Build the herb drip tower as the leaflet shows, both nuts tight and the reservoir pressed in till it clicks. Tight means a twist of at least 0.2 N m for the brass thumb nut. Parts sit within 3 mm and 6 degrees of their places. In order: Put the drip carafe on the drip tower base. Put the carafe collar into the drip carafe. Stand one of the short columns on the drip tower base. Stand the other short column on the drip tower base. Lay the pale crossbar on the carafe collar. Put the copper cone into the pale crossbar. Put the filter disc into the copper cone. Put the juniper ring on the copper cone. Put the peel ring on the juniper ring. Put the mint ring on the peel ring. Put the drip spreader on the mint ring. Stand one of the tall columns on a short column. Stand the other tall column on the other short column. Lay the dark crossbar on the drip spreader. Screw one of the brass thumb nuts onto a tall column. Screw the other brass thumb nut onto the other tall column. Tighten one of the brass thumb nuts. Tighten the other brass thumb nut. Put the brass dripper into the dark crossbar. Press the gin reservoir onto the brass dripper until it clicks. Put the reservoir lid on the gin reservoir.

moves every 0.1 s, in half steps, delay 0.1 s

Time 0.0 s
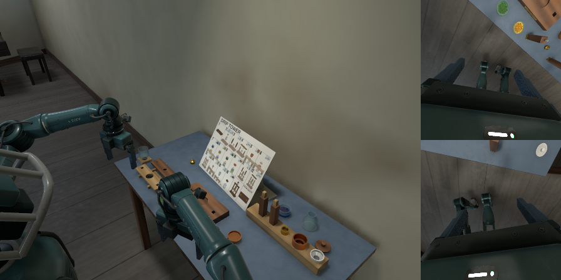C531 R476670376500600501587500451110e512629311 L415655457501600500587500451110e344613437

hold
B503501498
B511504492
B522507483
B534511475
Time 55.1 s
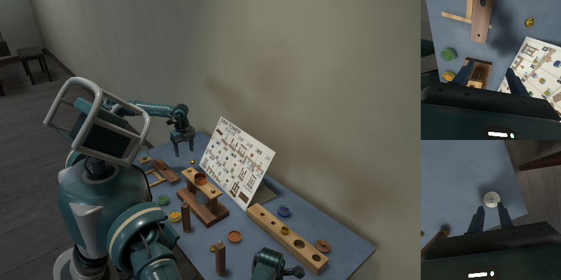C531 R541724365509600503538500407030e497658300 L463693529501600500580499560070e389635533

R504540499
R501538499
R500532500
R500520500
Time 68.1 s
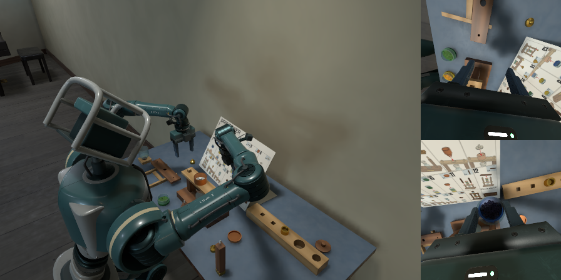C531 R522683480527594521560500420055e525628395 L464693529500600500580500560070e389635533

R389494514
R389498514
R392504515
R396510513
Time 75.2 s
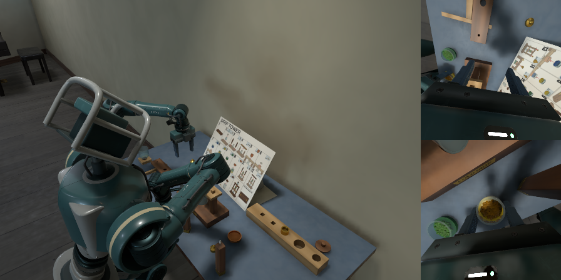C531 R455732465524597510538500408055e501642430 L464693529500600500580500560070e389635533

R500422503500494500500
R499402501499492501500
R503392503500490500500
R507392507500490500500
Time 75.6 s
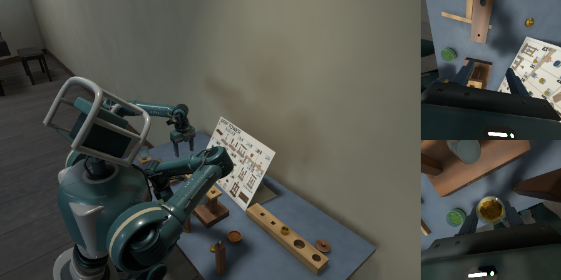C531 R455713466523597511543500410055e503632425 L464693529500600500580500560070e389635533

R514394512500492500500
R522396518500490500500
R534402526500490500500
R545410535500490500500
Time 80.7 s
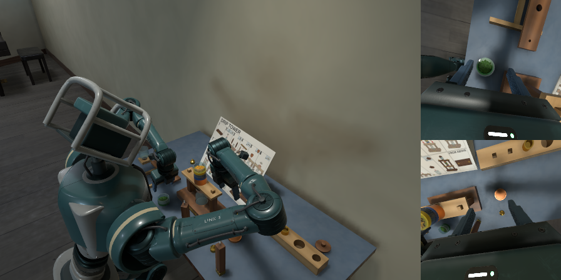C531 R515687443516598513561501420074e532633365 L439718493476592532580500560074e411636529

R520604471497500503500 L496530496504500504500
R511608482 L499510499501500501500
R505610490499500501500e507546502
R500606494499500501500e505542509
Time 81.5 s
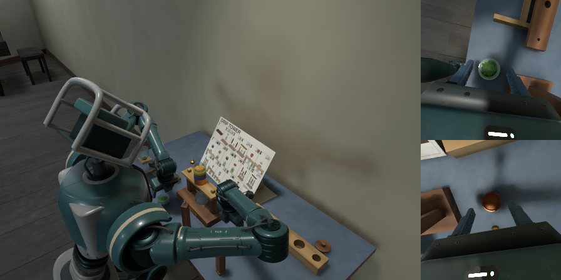C531 R518722439514598511560500420074e534649364 L439722492475591534580500560074e415639528

hold
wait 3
R503500500
hold
hold
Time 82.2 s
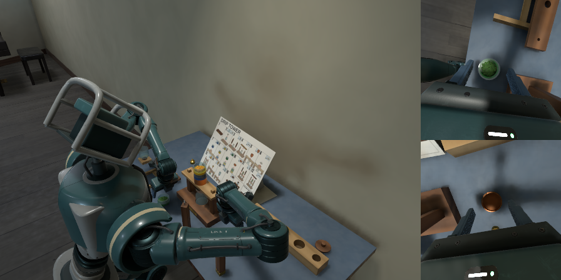C531 R518723439514598511560500420074e534649364 L439722492475591534580500560074e415639528

hold
R501522501 L499522499
R501546501 L500546497
R501556501 L499556499
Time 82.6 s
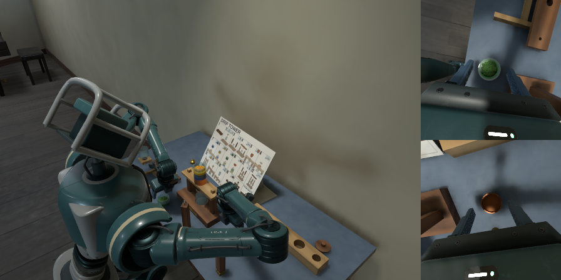C531 R518726439514598511560500420074e535650364 L439725492475591534580500560074e415640528

R501550499 L500548500
R501530499 L500530500
hold
R499500501
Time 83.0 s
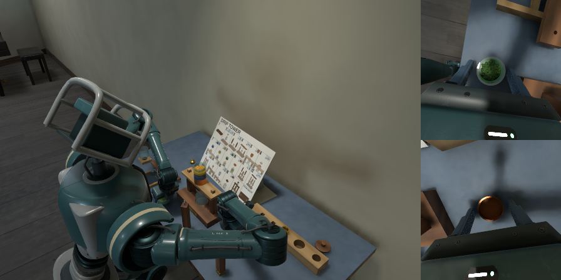C531 R519734439514598511560500420074e535655366 L439734492474590534580500560074e418646528

R497500500500500500460 L500500500500500500460
R500500500500500500460 L500500500500500500460
R500500500500500500460 L500500500500500500460
R500500500500500500460 L499500499500500500460
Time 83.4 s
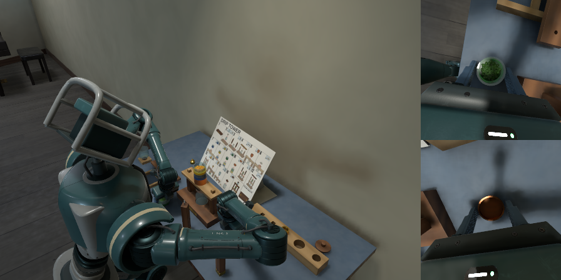C531 R519734439514598511560500420058e535655366 L439734492474590534580500560057e418646528

R500500500500500500460 L500500500500500500490
R500500500500500500490 L500500500500500500490
R500500500500500500490 L500500500500500500490
R500500500500500500490
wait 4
L503476500500508500500e497476500
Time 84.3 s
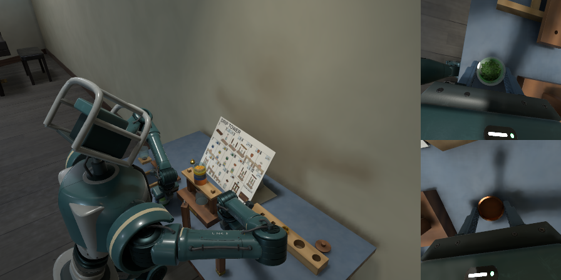C531 R519734439514598511560500420055e535655366 L439734492474590534580500560055e418646528

L504448502500518500500
L511418501500530500500
L515400502500542500500
L527390500500548500500
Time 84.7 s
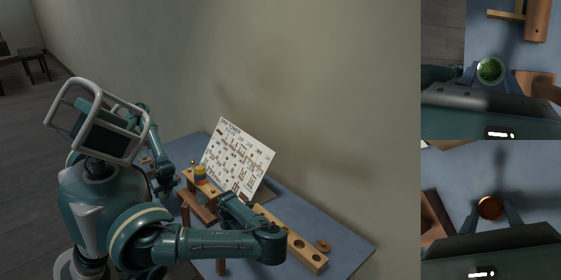C531 R519734439514598511560500420055e535655366 L441718492482591538590500543055e415635528

L534392499501550501500
L545394499501550501500e477434483
L554398497500552500500e475440482
L564402496500550500500e482452484
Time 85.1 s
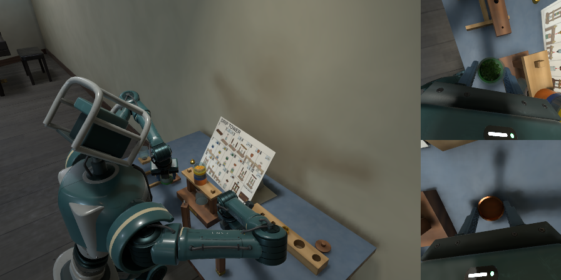C531 R519734439514598511560500420055e535655366 L448699491495591542599500512055e410625526

L570408493500550500500e491464484
L577412492500550500500e501470483
L581418491500552500500e506476483
L587422491500554500500
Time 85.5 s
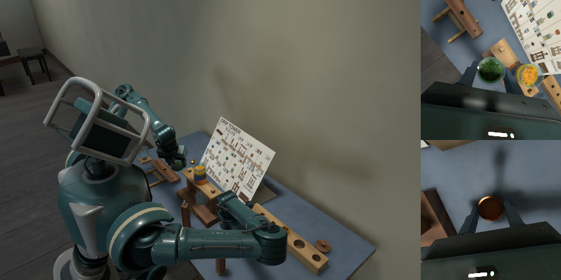C531 R519734439514598511560500420055e535655366 L465677489512591540596500471055e408615521

L588432490500560500500
L584460489500566500500
L574492489501566499500
L549522491501554499500
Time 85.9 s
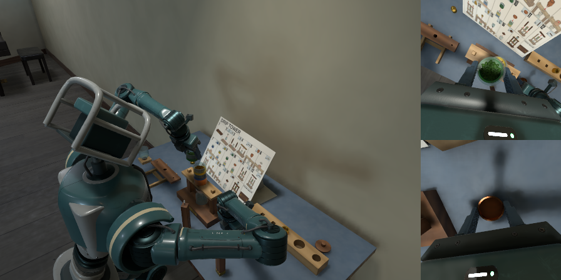C531 R519734439514598511560500420055e535655366 L480668487526591532578500437055e411615520

L523536495500540500500
L506530497500522500500
hold
hold
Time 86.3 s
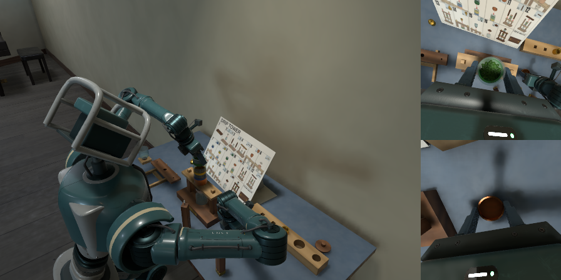C531 R519734439514598511560500420055e535655366 L485673486534591526560500420055e412620523

hold
L501508501
L503514503e500500500
L501518501
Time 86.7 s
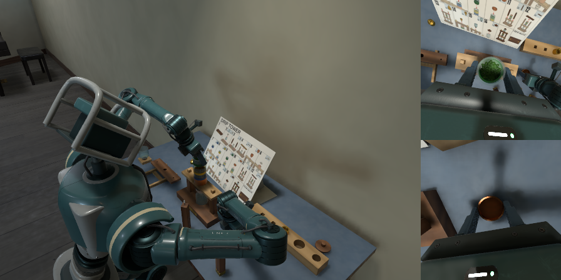C531 R519734439514598511560500420055e535655366 L485675486534591526560500420055e412621523

L500516500
L499516499
L500514500
L500508500
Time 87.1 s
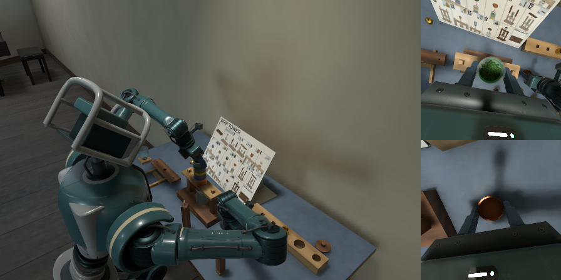C531 R519734439514598511560500420055e535655366 L485678486534591526560500420055e413621523

hold
hold
L500502500500500500514
L500500500
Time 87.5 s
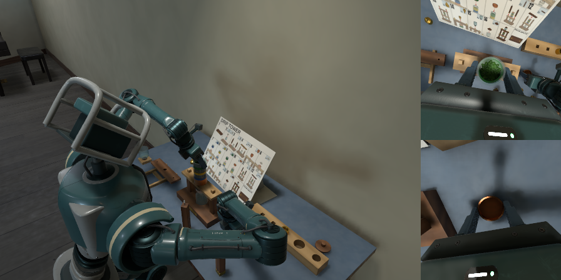C531 R519734439514598511560500420055e535655366 L485678486534590526560500420055e413622523

hold
hold
hold
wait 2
R500476500500498500500 L500474500
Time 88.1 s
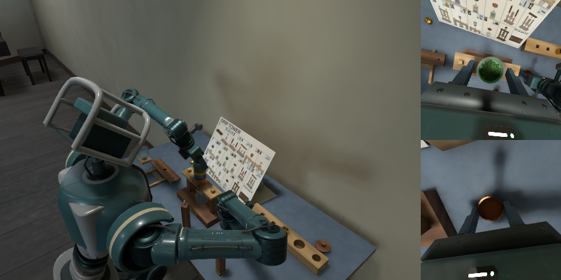C531 R519734439514598511560500420055e535655366 L485678486534590526560500420069e413622523

R499448501 L497450506
R495418507500496500500 L480432523
R491402514499494501500 L460432545
R486390523500492500500e495442510 L440444565
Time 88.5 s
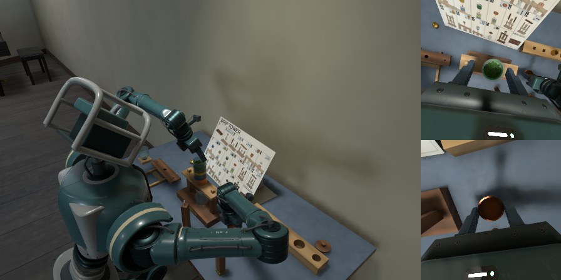C531 R518722440513598511562500422055e535651365 L483668489534590526560500420069e409619523

R480392529499492499500 L428464576
R473396535499494499500 L422478584e391528520
R467402544500494500500 L422484587e392536515
R462406551500492500500 L422494584e396544508
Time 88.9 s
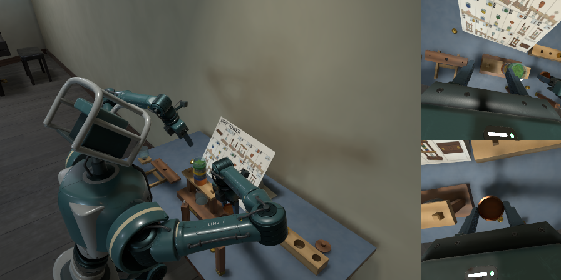C531 R513700446513598511566500425055e533639369 L468660506535590526560500420069e389622529

R459412556500492500500 L427504580e408550503
R453416561500494500500 L445516561e429542499
R452420566500494500500 L464524538
R450424567500494500500 L484520518
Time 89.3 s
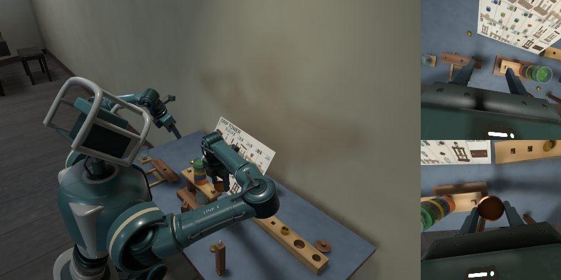C531 R503679460512599512571500429055e528627385 L455662521534590525560500420069e367633530

R449426568500494500500
R447428570501492499500
R444434572501490499500
R441456575501490499500e443474571
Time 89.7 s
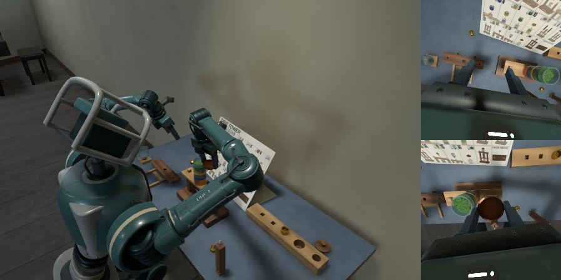C531 R492664474512599512575499433055e519620401 L454664522534590526560500420069e367634530

R443482574503490500500e446486568
R462516551501490501500
R483534523
R497530506
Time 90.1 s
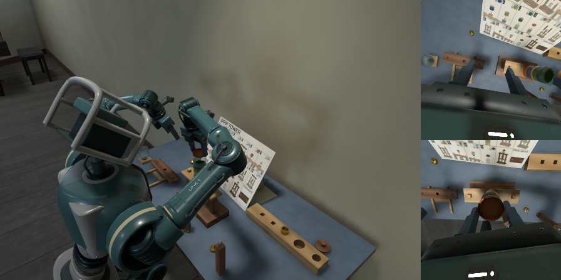C531 R483664485510599513579500438055e511619410 L454663522534590526560500420069e367634530

R500512500501498499500
hold
R500500500500500500500
hold
R500508500
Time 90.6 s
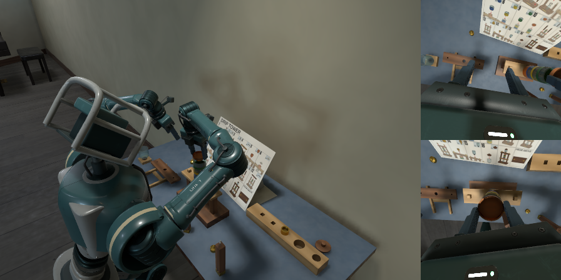C531 R483667485510599514579500439055e512621411 L454664522534590526560500420069e367634530

R500514500
R501518499
R501518499
R500516500
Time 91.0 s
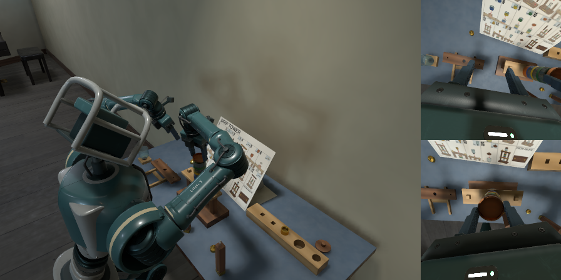C531 R483670485510599514579500439055e512622411 L454664522534590526560500420069e367634530

R500514500
hold
R500504500
R500504500
hold
R500504500500498500514
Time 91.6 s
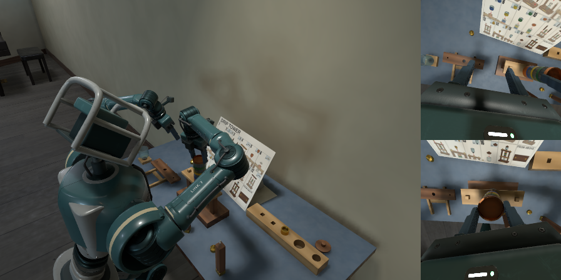C531 R483672485510598514579500439055e513623411 L454663522534590526560500420069e367634530

R500502500
R501500501
R500496500 L500500500
hold
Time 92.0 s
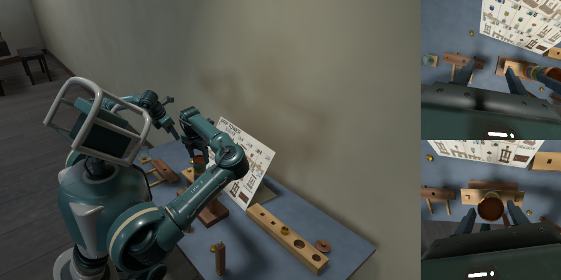C531 R483672485510598514579500439069e513623411 L454664522534590526560500420069e367634530

R500498500
hold
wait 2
R501478499 L505506479500496500475
R506456492 L512512457500490500500
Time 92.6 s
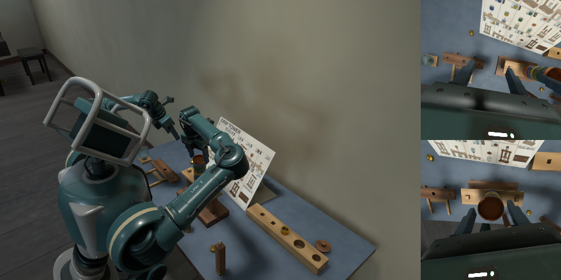C531 R483672485510598514579500439069e513623411 L454664522534590526560500420069e367634530

R524444464 L519518429501484499500
R543448437 L524524411503478497500
R556460419 L528528399503476497500e592448495
R558474412 L528528399501476499500e605442485
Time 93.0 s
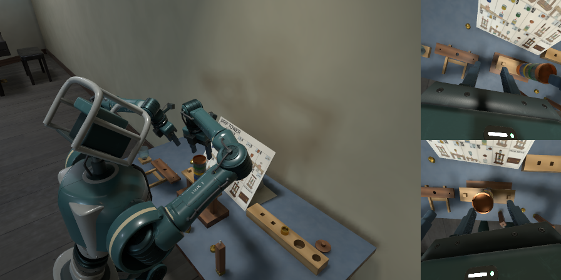C531 R488662478511598514579500439069e516619404 L457667509532590530569500427044e377629530

R560482408 L528528399500476497500e615442474
R562486408 L528528399500476497500
R561496410e532512404 L526528401501476499500
R558506415e524516408 L526528401501476499500
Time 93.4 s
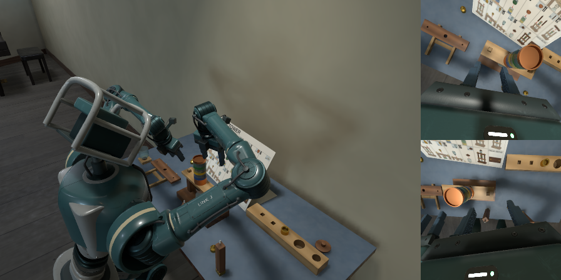C531 R500657460511598515580500439069e525620384 L463673487527589537580500440044e400617525

R543518437 L525530399503474497500
R526524460 L525534399503474497500
R511520482 L524540405501474499500
L523542412501476499500e597498407
